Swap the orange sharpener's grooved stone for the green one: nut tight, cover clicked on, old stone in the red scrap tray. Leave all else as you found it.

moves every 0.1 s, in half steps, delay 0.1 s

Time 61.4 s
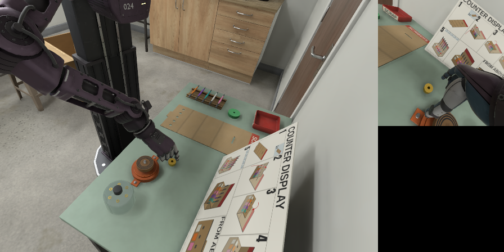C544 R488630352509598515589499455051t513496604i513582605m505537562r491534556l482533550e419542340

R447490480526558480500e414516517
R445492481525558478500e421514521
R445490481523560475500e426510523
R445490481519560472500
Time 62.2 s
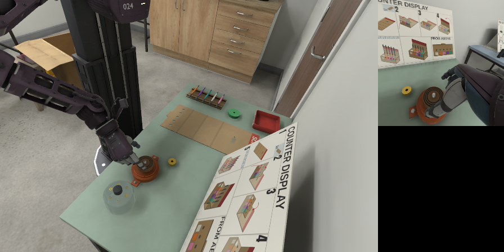C544 R469627344553583518533499406051t513496604i513582605m505537562r491534556l482533550e391546347

R516542505t500503500i500498500m500500501r500499500l501500500
R519538506t500507501i500494501m500500499r500500499l500500499e517540511
R514526506t500501499i500500499m500500501r500500501l500500501e508530511
R507512505t500502499
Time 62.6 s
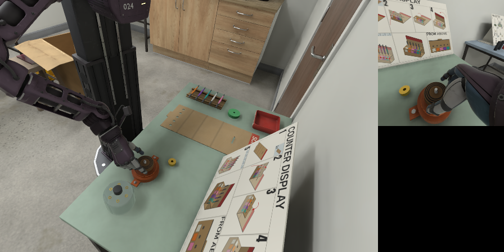C544 R472635345556581516528500404042t513503605i513577606m505537562r491534555l482533550e394553349

Rt500500499i500501499
Rt500503500i500498500
Rt500505500i500496500
Rl500500499
Rt500504500
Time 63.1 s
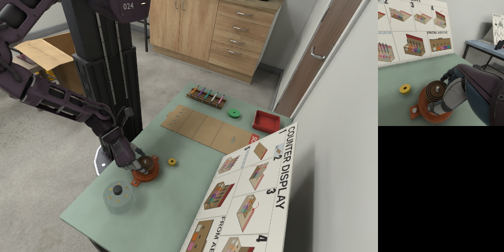C544 R472636345556581516528500404038t513506605i513575606m505537562r491534556l482533551e394555350

Rt500499500i500501500
Rt500505500i500495500m500500499r500500499
Rt501511500i501488500m500500497r500500497l501500498
Rt501515499i501485499
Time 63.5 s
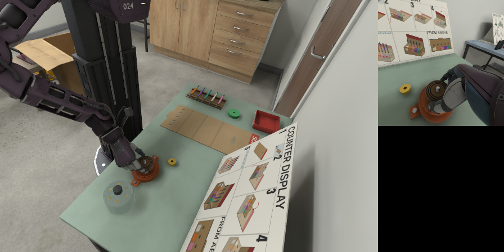C544 R472636345556581516528500404035t512507604i513573606m505537562r491534556l482533550e394555350

Rm500500497
R500494500t501516498i501485498m501500497r500500498l501500498
R501482502r500500498
R501470502m500500497r500500498l500500498
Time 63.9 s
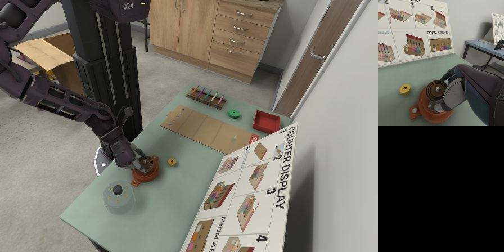C544 R472635345556581516528500404033t513509605i513571605m505537558r491534553l483533547e394554349

R500464500r500500498l500500498
R500466500
R500470500m500500498r500500498l500500498
R503478501
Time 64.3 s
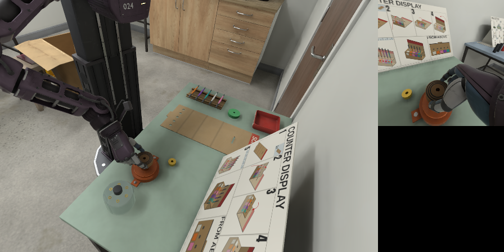C544 R472629345556581516528500404032t512509605i513571605m505537556r492534551l482533545e392551349

R501488502m500500498r500501498l500501498
hold
hold
Rm500501499r500501499l500501499
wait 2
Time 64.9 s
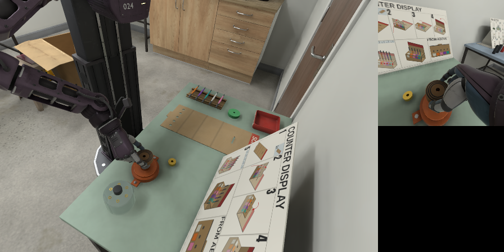C544 R472627345556581516528500404033t512509604i513571605m505538553r492535548l482535542e391549348

R503500501
Rr500501499
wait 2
R501486502
R501474502
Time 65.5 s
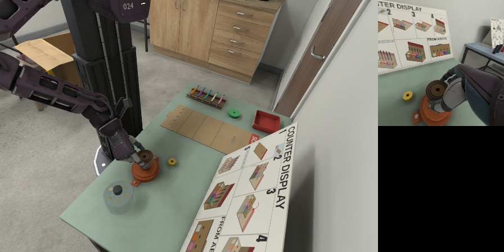C544 R472627345556581516528500404033t512509604i513571605m505538553r492536547l482535542e391549348

R501460502
R501454502
R503458501
R503470501
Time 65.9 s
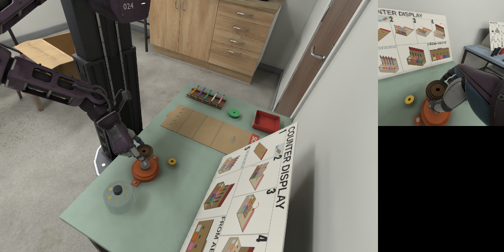C544 R472619345556581516528500404033t512509604i513571605m505538553r492536547l482535542e389545348

R503484501
R501492502
hold
hold
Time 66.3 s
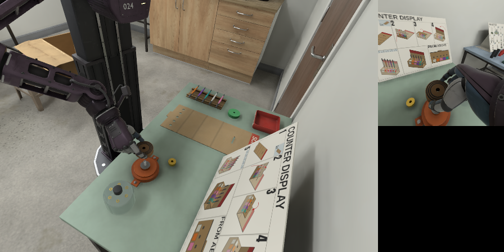C544 R472616345556581516528500404033t512509604i513571605m505538553r492536547l482535542e388543347

hold
B500500502
B500500509
B501500520
B501499530
B501499540
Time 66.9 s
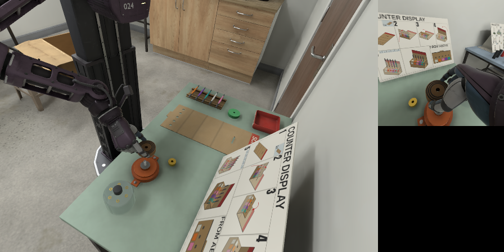C544 R475616346556581518531500405033t512509604i513571605m505538553r492536547l482535542e391543346

B502499549
B502500558
B502500566
B502499572
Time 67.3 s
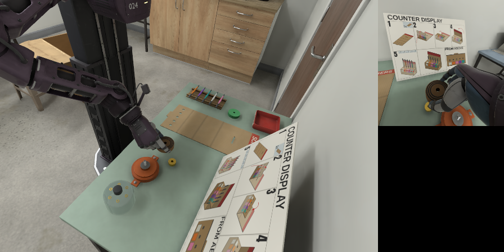C544 R490616352553581525544500410033t512509604i513571605m505538553r492536547l482535542e407543341

B503499576
B503499581
B503499582
B503499584
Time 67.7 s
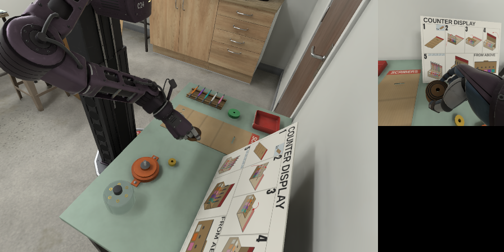C544 R512616366546581536562500422033t512509604i513571605m505538553r492536547l482535542e433543337

B503499584
B503499583
B503499578
B503500574
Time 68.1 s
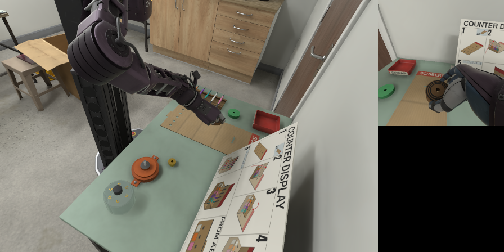C544 R533616387536581546579500439033t512509604i513571605m505538553r492536547l482535542e463543340

B502500568
B502499561
B502499554
Rt502515498 B502499544
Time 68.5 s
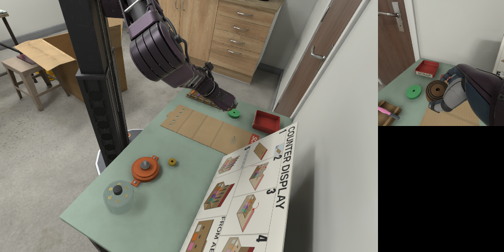C544 R545616408526581552590500456033t512509604i513571605m505538553r492536547l482535542e486543348

B501500534
B500500524
B500500514
hold
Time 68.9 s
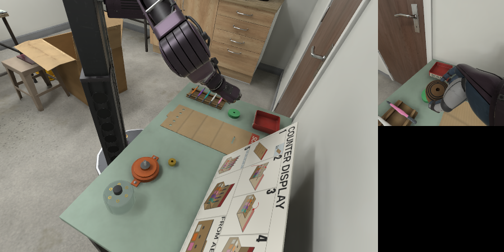C544 R550616420520581555594500466033t513509604i513571605m505538553r492536547l482535542e498543354

hold
hold
hold
hold
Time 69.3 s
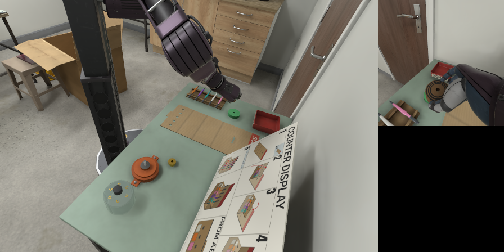C544 R550616421520581555594500467033t513509604i513571605m505538553r492536547l482535542e499543354

R519502501498506501500
R541504501498512501500
R571508502496520502500
R591510502496526502500
R607510503495530503500
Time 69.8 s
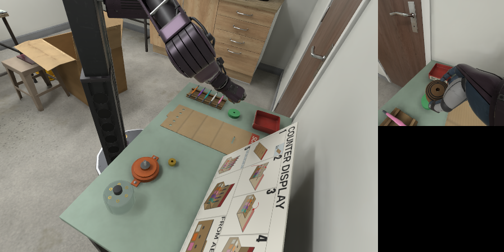C544 R557617421523582553592500460033t513509604i513571605m505538553r492536547l482535542e501545357

R614512502495532503500e556528556
R615518501495534503500e563528569
R614530502495534503500
R600542502495530503500
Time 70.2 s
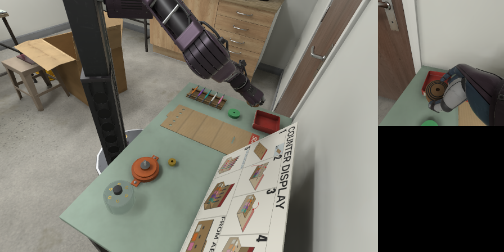C544 R580620420531584545581501442033t513509604i513571605m505538553r492536547l482535542e512551367

R582550502495526503500
R562544502496520502500
R541532501496512500500
R520516499497506499500
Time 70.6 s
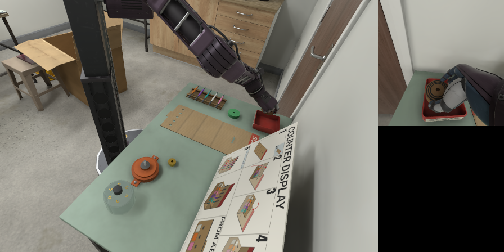C544 R596628420536585537571501429033t513509604i513571605m505538553r492536547l482535542e520558383

hold
hold
hold
hold
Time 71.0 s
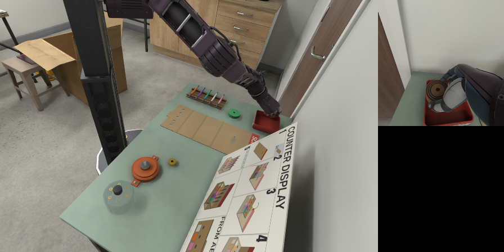C544 R600632420537586535568500427033t513509604i513571605m505538553r492536547l482535542e522560386

R497512495
R496526488
R496536488
R497538495
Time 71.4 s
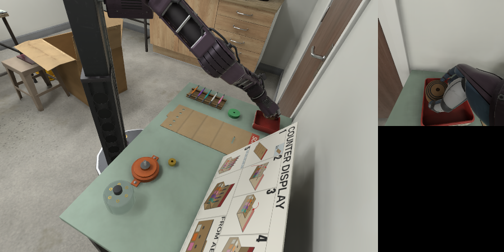C544 R600635418537586535568500427033t513509604i513571605m505538553r492536547l482535542e521561387

R497532499
R496524502
R496518502e503506514
R499514503
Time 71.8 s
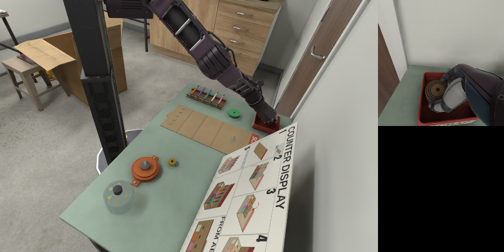C544 R600641418537586535568500427033t513509604i513571605m505538553r492536547l482535542e520565390

R500506500
Rt501511499i500488500
R496500502t500504500i500496500
Rt500499500i500501500
Rt500497500i500503500
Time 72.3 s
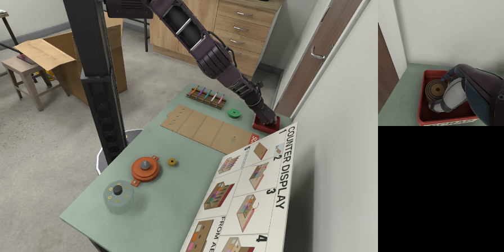C544 R600643418538586535568500427034t513509604i513572605m505538553r492536547l482535542e521566392

Rt500495500i500505500
Rt500492500i500506500m500499504r500499504l501498502
Rt500494500i500503500m500500505r500499503l500499504
Rm500500505r500498506
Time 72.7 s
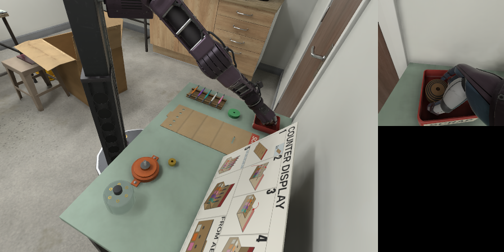C544 R600643418538586535568500427042t513503605i513578605m505537555r492535549l482534543e521566392

Rm500500505r500500503l500499505
Rm500499504r500501503
Rm500499504r500500502l501499503
hold
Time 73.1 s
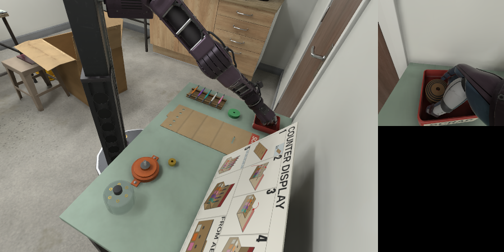C544 R600643418538586535568500427044t513500604i513578605m505536561r492535553l482532549e521566392

hold
Rr500499501
hold
R498496501
Rr500500501
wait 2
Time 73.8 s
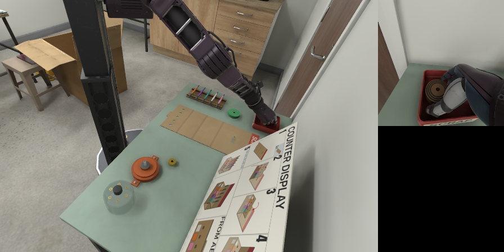C544 R600643418538586535568500427044t513500604i513578605m505536562r492534555l482532550e521566392

R498478501
R496456502t500496500i500504500
R486440503497490504500
R472440508492476506500i500504500
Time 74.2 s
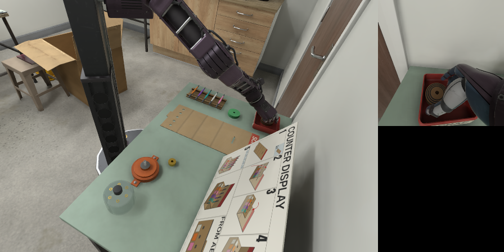C544 R599638418537586535568500427047t513499604i513580605m505536562r492534556l482532550e521564389

R457454513487464509500
R448472518486454512500
R442486519484450513500e496462462
R440492520481448512500e497464468
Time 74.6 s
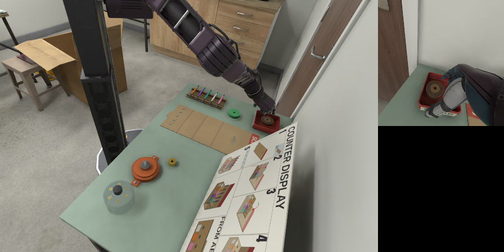C544 R591630421523591535584500446051t513496604i513583605m505536562r492534556l482532550e520556379

R440496520480448508500e498470474
R441498521481448507500
R440500520480450506500
R440502520479450504500
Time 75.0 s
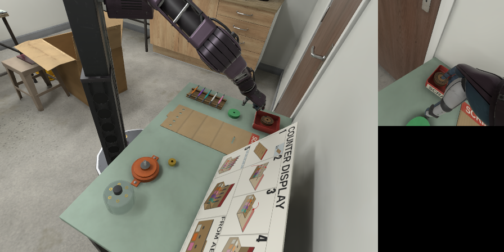C544 R579630424507596528597500478051t513496604i513583605m505536562r492534556l482532550e519550374

R441508521479450502500
R443514521480452501500
R451514519484460499500
R464510512488472499500
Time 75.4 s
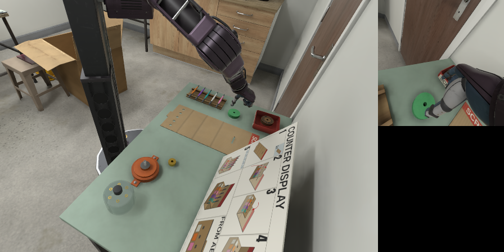C544 R567632427499599514599500510051t513496604i513583605m505536562r492534556l482532550e518548372

R480504508493484499500
hold
hold
hold
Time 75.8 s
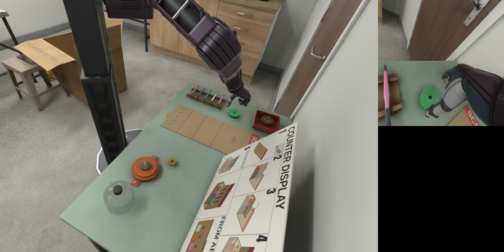C544 R564633429498599510598500520051t513496604i513583605m505536562r492534556l482532550e518548371

R499516498
R497530495t500501500i500498500e500512509
R497540495t500506501i500495501m500500499r500500499
R498538496t500502500i500497500m500501500r499500500
R498536501t500506501i500495501m500500499r500500499
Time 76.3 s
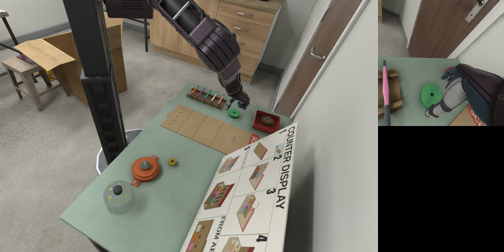C544 R564637428498599510598500520048t513498605i513581606m505536562r492534556l482532550e518550373

R496530502500500500500t500498500i500501500m500500501r500500501
R497518504t500505500i500496500m500500499r500500499
Rt500510500i500490500m500500497r500500498l500501498
Rt500515500i500486500m500500497l500500498
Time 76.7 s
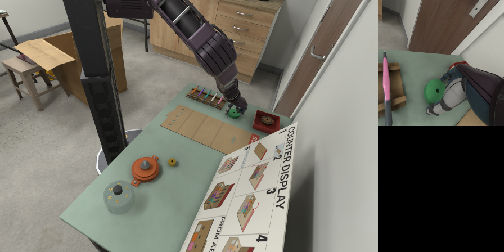C544 R564644428498599510598500520044t513500605i513578606m505537562r492534555l482532550e518554375

R498500501t500500499i500501499m500500501r500500501l500500501
Ri500503499
Rt500502500i501497500m500500501r500500501l500500501
Rt500513499i501487499m500500497r500500497l500500498
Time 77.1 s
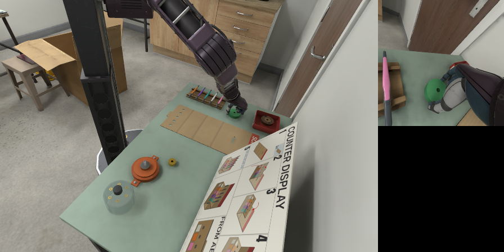C544 R564644428498599510598500520036t513506605i513573606m505537561r492534555l482532549e517554375

Rt500516499i501484499m500500497r500500497l501500498
Rt500501500i499500500m500500502r500500501l500500501
Rt500506500i500495500m500500502r500500501l500500501
Rt501512499i501488499m500500499r500501499l500501499
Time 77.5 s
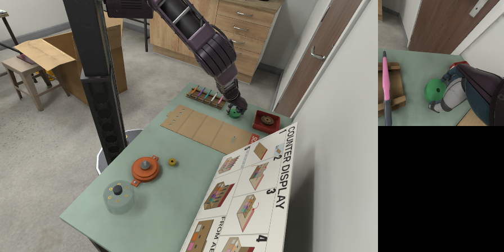C544 R564644428498599510598500520032t513509605i513569606m505537559r492534553l482532548e517554375

R498496501t501515498i501485498r500500497
R498486501t501516498i501484498
R498474501i501484498m500500497r500500498l501500498
R497462499r500500498
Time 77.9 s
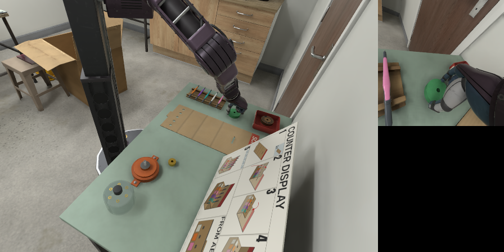C544 R564643428498599510598500520031t513509605i513569605m505537559r492534552l482533547e517554375

R494456497m500500497r500500498l500500498
R491462496
R491470496m500500498r500500498l500500498
hold
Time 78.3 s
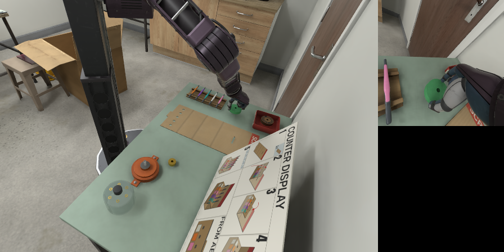C544 R563636427498599510598500520031t513509605i512569605m505537556r492534550l482533545e517549371

R497494499m500501498r500501498l500501498
hold
hold
R498478501
R498456501r499501499l500501500e502470487
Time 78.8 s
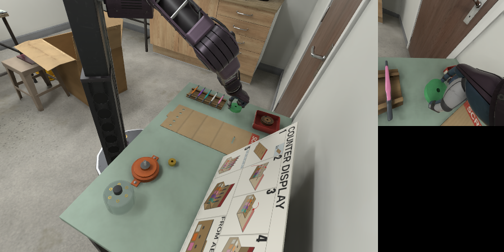C544 R562634426498599510598500520032t513509605i512569605m505538553r492535548l482534543e516548370

R501434502e501456479
R499424503e497454477
R498430501e493460479
R498448501
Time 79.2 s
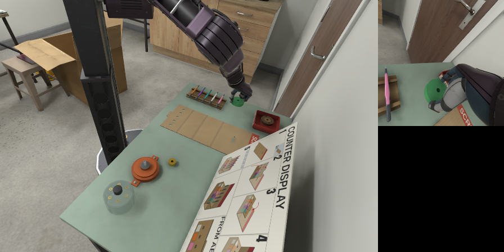C544 R562623426498599510598500520032t513509605i512569605m505538553r491535547l482535543e516541367

R499472503
R499488503
hold
hold
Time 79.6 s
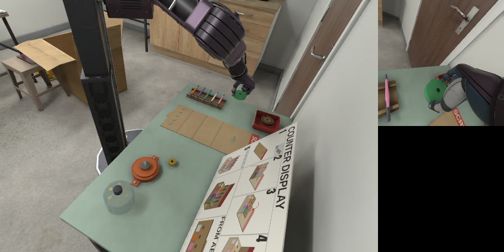C544 R562616426498599510598500520032t513509605i512569605m505538553r491535547l482535543e516537365

hold
B500500498
B500500491
B499500481
B499501470
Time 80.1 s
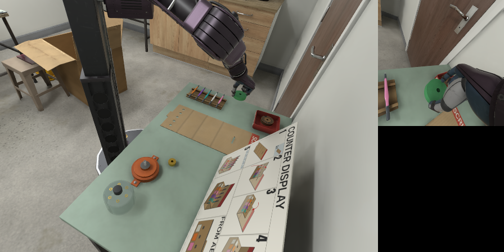C544 R562616424498599510598500519032t513509605i512569605m505538553r491535547l482535543e515537364

B499501460
B499501450
B498501442
B498501434
